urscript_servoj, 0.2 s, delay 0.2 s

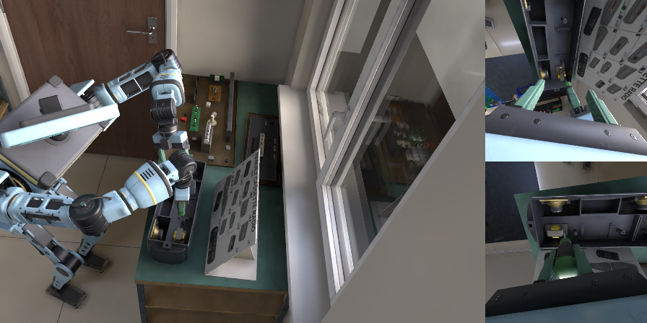R joints 135 -2 -85 57 98 -102 -146, 573 34 223, 2 -2 -100, -45 89 -3, 29. L joints 156 46 -97 115 -76 72 163, 499 135 289, 37 -30 -88, 93 11 36, 80. Torso joints 335. Base. Camera 943 -758 1461, -15 65 -75, 92 36 13
servoj([2.3648, -0.0388, -1.4805, 0.9971, 1.7021, -1.7758, -2.5560]) # right
rq_move(187) # right
servoj([2.7178, 0.8064, -1.6908, 2.0057, -1.3276, 1.2484, 2.8518]) # left
rq_move(69) # left
set_torso([0.335])
set_base([0.000, 0.000, 0.0000])

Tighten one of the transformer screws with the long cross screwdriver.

servoj([2.3600, -0.0379, -1.4777, 0.9978, 1.7011, -1.7742, -2.5765]) # right
rq_move(255) # right
set_base([0.000, 0.000, 0.0002])
